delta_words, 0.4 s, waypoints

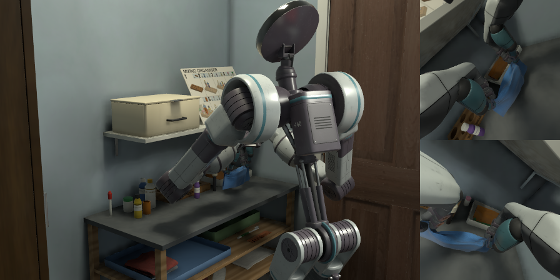R 185 580 2396, -7 100 6, -57 -9 82, 3, tips 20 46 154, 30 65 156, 6 76 153. L 87 583 2282, -20 97 15, 24 19 -95, 0, tips 21 -43 153, 30 -62 155, 6 -59 153. Base. Camera 718, 0 19 98, 100 0 0

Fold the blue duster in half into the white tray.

R right 11 up 1 away 57 tipaway 2 cw 9 tipleft 4 close 3t502511497i499490497m500500500 L right 11 away 57 tipaway 2 cw 1 tipleft 3 open 1t501491498i500507498m500501500 B500500500
